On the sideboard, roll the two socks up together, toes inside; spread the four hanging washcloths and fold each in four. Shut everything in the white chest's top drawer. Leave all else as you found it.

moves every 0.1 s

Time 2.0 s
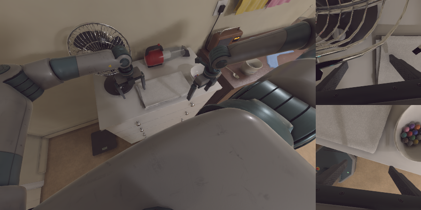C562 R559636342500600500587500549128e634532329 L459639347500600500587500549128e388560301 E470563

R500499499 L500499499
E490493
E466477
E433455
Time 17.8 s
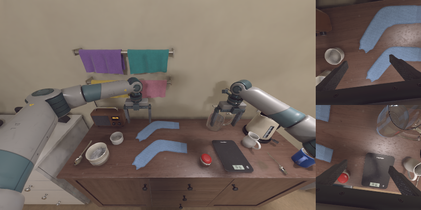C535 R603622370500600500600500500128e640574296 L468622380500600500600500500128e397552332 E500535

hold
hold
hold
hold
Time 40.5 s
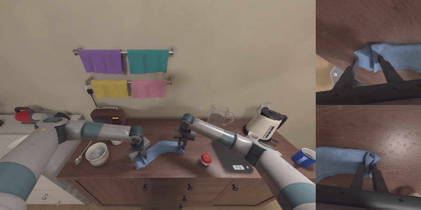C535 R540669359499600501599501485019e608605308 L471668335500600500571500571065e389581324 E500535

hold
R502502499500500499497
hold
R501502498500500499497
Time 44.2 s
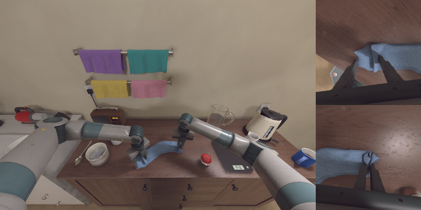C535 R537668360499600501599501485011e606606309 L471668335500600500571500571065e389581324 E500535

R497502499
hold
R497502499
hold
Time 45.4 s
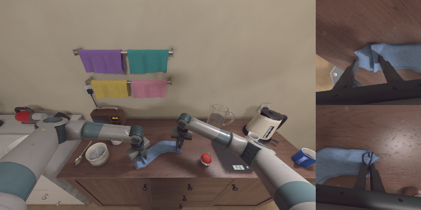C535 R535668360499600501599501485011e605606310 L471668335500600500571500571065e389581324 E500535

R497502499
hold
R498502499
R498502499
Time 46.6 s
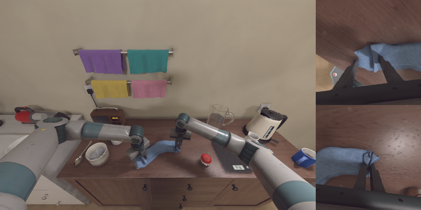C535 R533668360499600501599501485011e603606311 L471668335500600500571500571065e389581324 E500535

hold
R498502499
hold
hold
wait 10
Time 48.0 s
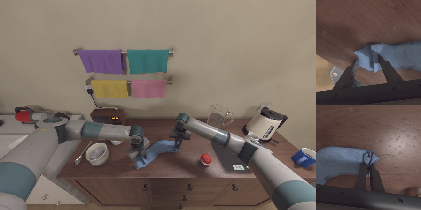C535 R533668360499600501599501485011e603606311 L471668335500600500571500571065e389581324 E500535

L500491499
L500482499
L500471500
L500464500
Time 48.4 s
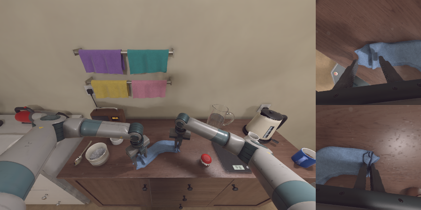C535 R533668360499600501599501485011e603606311 L471661335500600500571500571065e389578325 E500535

L500459500
L500460499
L500467499
L500475499
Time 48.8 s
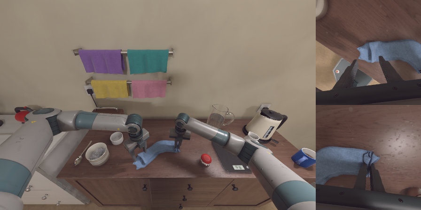C535 R533668360499600501599501485011e603606311 L471647335500600500571500571065e387570326 E500535

L500486499
hold
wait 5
L500500499
hold
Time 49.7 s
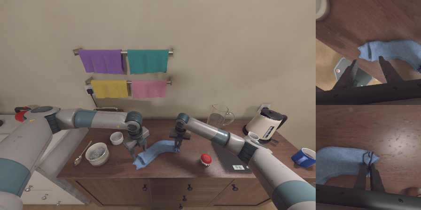C535 R533668360499600501599501485011e603606311 L471645335500600500571500571065e387568326 E500535

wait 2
L500500500
L502500501500501499500
L505502502501503497500
L509503504502506495500
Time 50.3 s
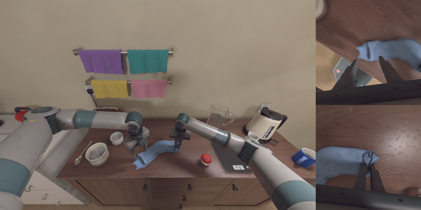C535 R533669360499600501599501485011e603606311 L472646336502600500572498569065e387569326 E500535

L514505507503509492500
L519506510505512489500
L522507512507514487500
L525506514510517485500e490519490
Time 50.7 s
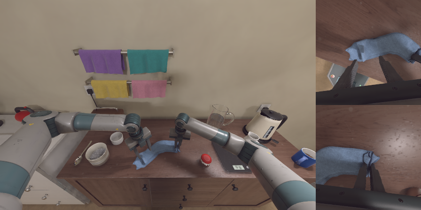C535 R533668360499600501599501485011e603606311 L479648339516599505581484556065e385572325 E500535

L527504517512519484500e487524487
L528502519515521483500e487526485
L528500522518523483500e486525484
L527497524522524483500e485525482
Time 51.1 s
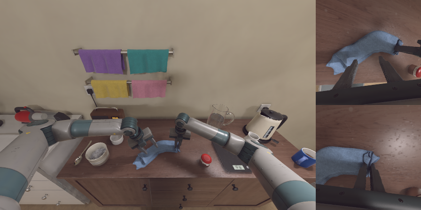C535 R533668360499600501599501485011e603606311 L489649347539591516587458528065e381580320 E500535

L525493524526525483500e485525480
L522489523529525485500e483527477
L518485523533525486500e484527476
L515483521535524488500e484526475
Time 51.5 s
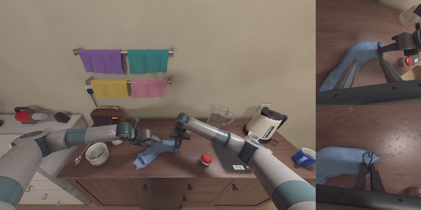C535 R533668360499600501599501485011e603606311 L497645355561573529579441482065e376589313 E500535

L510480519538522490500e484525474
L506478515540521492500e484523473
L502478511541520495500e485523472
L498478507541518497500e486520473
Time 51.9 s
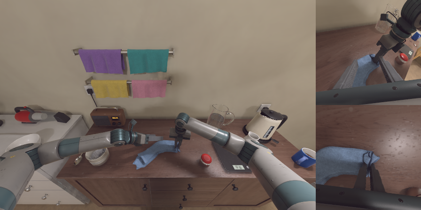C535 R533668360499600501599501485011e603606311 L500638361577549541563455436065e370597303 E500535

L496478503540516498500e487518473
L494479499539514499500e487516474
L493481495537512500500e489514476
L492483493535510501500e490512478
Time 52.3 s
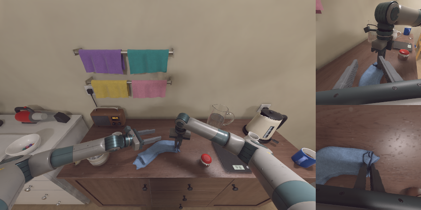C535 R533668360499600501599501485011e603606311 L497631361585528545549492413065e365603294 E500535

L492485491532509502500e491510480
L492487490529508502500e492509482
L493490490525506502500e493507485
L494492490521505501500
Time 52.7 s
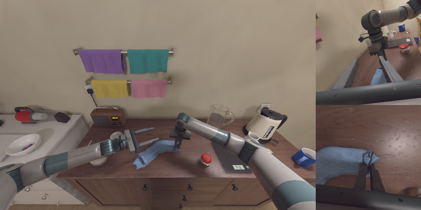C535 R533668361499600501599501485011e603606312 L494626357589514544540525412065e361605287 E500535

L496493491516504501500
L497495493512503501500
hold
L500498497
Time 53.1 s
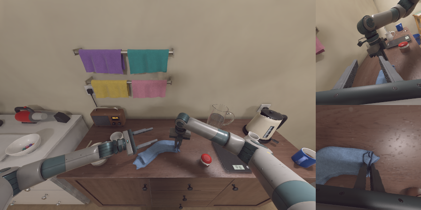C535 R533668361499600501599501485011e603606312 L493625355590509542537537415065e360606285 E500535

L500499498501500500500
hold
hold
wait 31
R499492500501501500497
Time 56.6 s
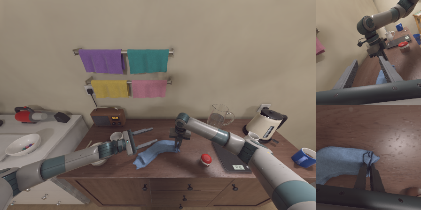C535 R533668360499600501599501485011e603606312 L493625355590509543537537415065e360607284 E500535

R498484500502503501500
R496472502503505502500
R496463502504506503500 L501499499
R495457503505507503497
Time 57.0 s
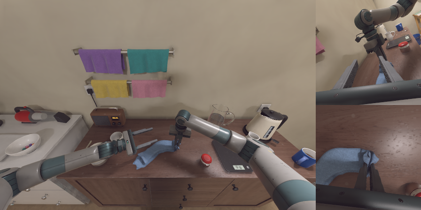C535 R531660361498600504598503480009e604604312 L493625355590509543537537415065e360607284 E500535

R495456502505507503500
R495456503504507503500e503480510
R495456503504507503500e506471512
R496457503504507503500e505470512
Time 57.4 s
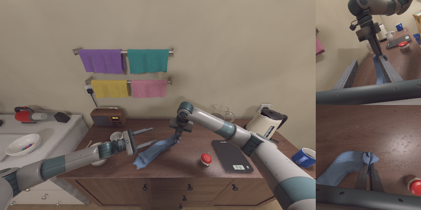C535 R530644363495599511596508472008e605597315 L493625355590509543537537415065e360607284 E500535

R495457502505507503500e506469511
R495458502506508505500e509470508
R495458503507509507500e509475505
R496459503507510508500e510483501
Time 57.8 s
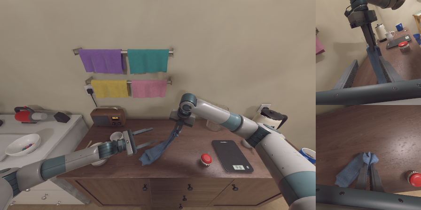C535 R528631364492598517592514465008e609586318 L493625355590509543537537415065e360607284 E500535

R495459502507511509500
R495459502508511509500
R495458502508511509500
R496458503508511509500
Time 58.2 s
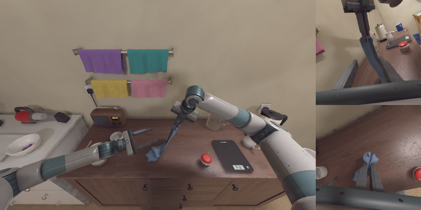C535 R526614365484594530584529454008e611582318 L493625355590509543537537415065e360607284 E500535

R496458503508511510500
R496458503508511510500
R496458502509510509500
R496458502509510509500
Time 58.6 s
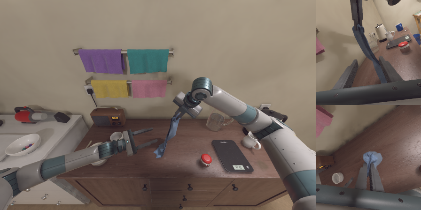C535 R524599366478588542573543447008e612578319 L493625355590509543537537415065e360607284 E500535

R496458502508511509500 L500499499
R496457501508510510500e501487503
R496456500508509511500
R496455500509507512500
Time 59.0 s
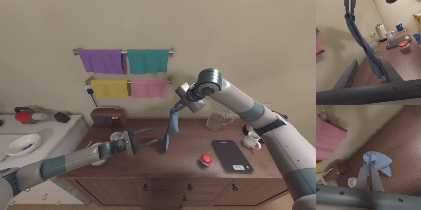C535 R523584367474580554560557444008e612574320 L493625355590509543537537415065e360607284 E500535

R496455499509507513500
R496456499509507513500
R496456499508507513500
R496455499508506512500
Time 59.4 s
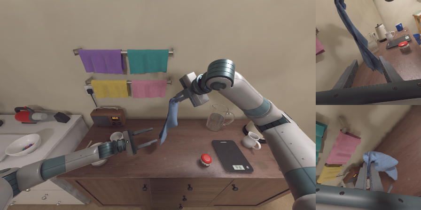C535 R521568367468569565545571446008e612570321 L493625355590509543537537415065e360607284 E500535

R496455499509506512500
R496455498509507512500
R497456498508507512500e496490505
R497463498507506510500e498490504
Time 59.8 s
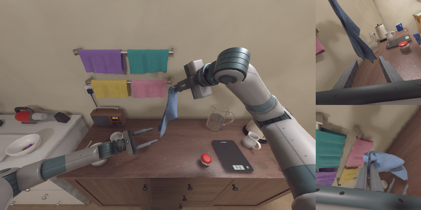C535 R520552367464557574529582451008e610566323 L493625355590509543537537415065e360607284 E500535

R498473499505504508500
R499484499503502505500
R500493499502501502500
hold
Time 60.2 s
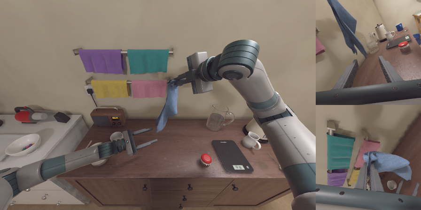C535 R519545367463551578522586454008e609563324 L493625355590509543537537415065e360607284 E500535

hold
hold
hold
hold
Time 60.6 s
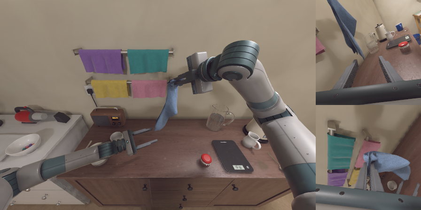C535 R519545367463550578522586454008e609563324 L493625355590509543537537415065e360607284 E500535

hold
hold
hold
hold
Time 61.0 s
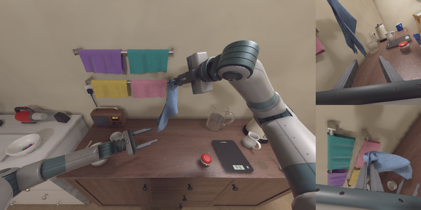C535 R519545367463551578522586454008e609563324 L493625355590509543537537415065e360607284 E500535

hold
hold
hold
hold
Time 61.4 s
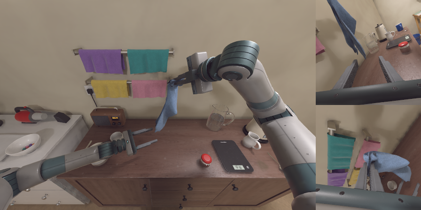C535 R519545367463551578522586454008e609563324 L493625355590509543537537415065e360607284 E500535

hold
hold
hold
hold
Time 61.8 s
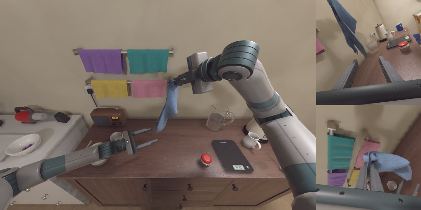C535 R519545367463551578522586454008e609563324 L493625355590509543537537415065e360607284 E500535

hold
hold
hold
hold
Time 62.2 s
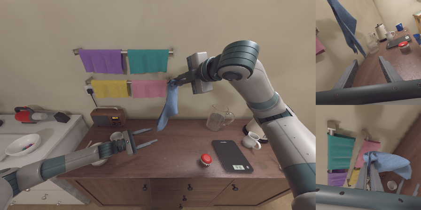C535 R519545367463551578522586454008e609563324 L493625355590509543537537415065e360607284 E500535

hold
hold
hold
hold
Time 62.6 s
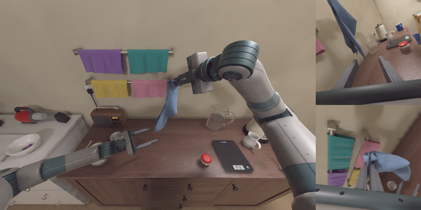C535 R519545367463551578522586454008e609563324 L493625355590509543537537415065e360607284 E500535

hold
hold
hold
hold
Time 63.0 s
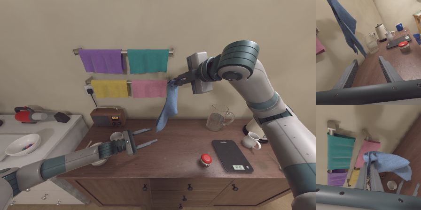C535 R519545367463551578522586454008e609563324 L493625355590509543537537415065e360607284 E500535

hold
hold
hold
hold
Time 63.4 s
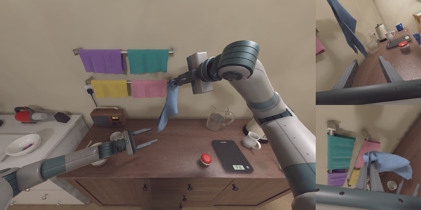C535 R519545367463551578522586454008e609563324 L493625355590509543537537415065e360607284 E500535

hold
hold
hold
hold
